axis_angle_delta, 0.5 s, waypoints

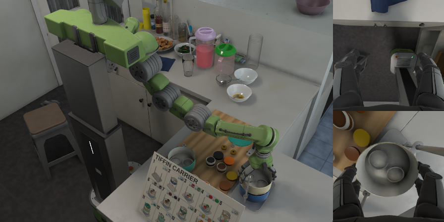R 131 -772 107, 1 0 -100, 70 -71 1, 124, tips 18 -73 146, 18 67 148, -18 67 148, -18 -73 146. L 459 263 151, 0 0 -100, 0 -100 0, 126, tips 18 74 147, 18 -74 147, -18 -74 147, -18 74 147. Base. Camera -746 -1049 1253, 56 50 -66, 64 -77 -5

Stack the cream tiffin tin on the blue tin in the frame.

right position: 0.0 0.0 -0.9; rotation: -0.41 -0.05 0.91 0.4; gripper: 11.0; thumb: 0.0 0.1 0.0; index: 0.0 0.0 0.1; middle: 0.0 0.0 0.1; ring: 0.0 0.0 0.1
left position: 0.0 0.0 0.0
base: 0.0 0.0 0.0
